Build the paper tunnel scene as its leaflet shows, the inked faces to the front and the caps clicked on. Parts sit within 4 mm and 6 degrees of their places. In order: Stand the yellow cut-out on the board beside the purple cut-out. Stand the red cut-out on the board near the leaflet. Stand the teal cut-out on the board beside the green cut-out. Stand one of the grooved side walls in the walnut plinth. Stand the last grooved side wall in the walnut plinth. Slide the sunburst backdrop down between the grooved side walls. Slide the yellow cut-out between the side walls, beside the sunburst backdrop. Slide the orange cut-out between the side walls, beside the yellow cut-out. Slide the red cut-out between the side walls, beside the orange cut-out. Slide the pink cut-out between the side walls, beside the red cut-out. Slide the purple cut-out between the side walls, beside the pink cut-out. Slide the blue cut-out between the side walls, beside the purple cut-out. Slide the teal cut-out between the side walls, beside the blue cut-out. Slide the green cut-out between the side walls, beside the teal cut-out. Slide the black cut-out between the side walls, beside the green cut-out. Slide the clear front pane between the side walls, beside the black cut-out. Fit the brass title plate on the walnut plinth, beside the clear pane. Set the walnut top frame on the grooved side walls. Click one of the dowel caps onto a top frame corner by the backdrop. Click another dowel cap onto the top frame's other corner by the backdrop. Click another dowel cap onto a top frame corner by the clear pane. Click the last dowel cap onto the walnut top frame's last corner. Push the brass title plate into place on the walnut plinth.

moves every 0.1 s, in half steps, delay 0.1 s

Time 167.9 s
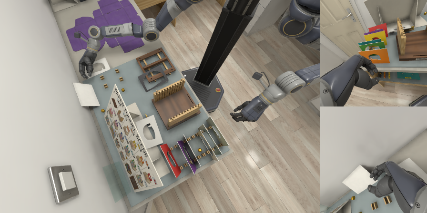C571 R389685364518528406413550498020t515529624i524564625m506565625r490540566l479539559e482661422 L586674304479597514557500583012t515467624i523440625m506440626r490460566l479461560e689622338

R451526486505520491500
R474512492
R493502497502504500500
hold
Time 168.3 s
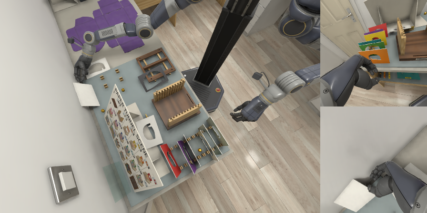C571 R379690362509529405417555509020t515529624i524564625m506565625r490540566l479539559e475652419 L586674304479597514557500582012t515467624i523440625m506440626r490460566l479461560e689622338

hold
hold
hold
R506500497
hold
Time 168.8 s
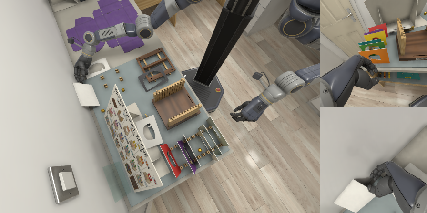C571 R379690362508529405417555510020t515529624i524564625m506565625r490540566l479539559e475653419 L586674304479597514557500582012t515467624i523440625m506440626r490460566l479461560e689622338

hold
hold
R508494486
R516492475498502502500
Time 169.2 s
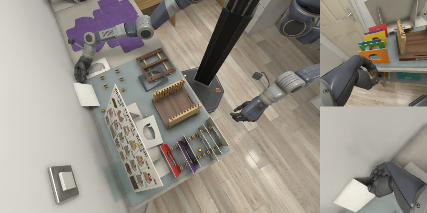C571 R380691361508529405417555510020t515529624i524564625m506565625r490540566l479539559e475653418 L586674304479597514557500582012t515467624i523440625m506440626r490460566l479461560e689622338

R517494473
R516496475
R514496477
R513498481
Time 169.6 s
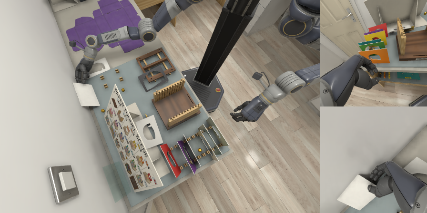C571 R382690355507529405416554510020t515529624i524564625m506565625r490540566l479539559e478657416 L586674304479597514557500582012t515467624i523440625m506440626r490460566l479461560e689622338

R508498488
hold
hold
hold
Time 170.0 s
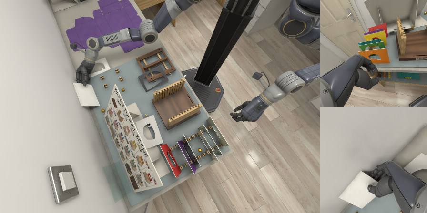C571 R384690352507529405416554510020t515529624i524564625m506565625r490540566l479539559e480658416 L586674304479597514557500582012t515467624i523440625m506440626r490460566l479461560e689622338

hold
hold
R501496504
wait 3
Rt500506500i500496500m500496500
hold
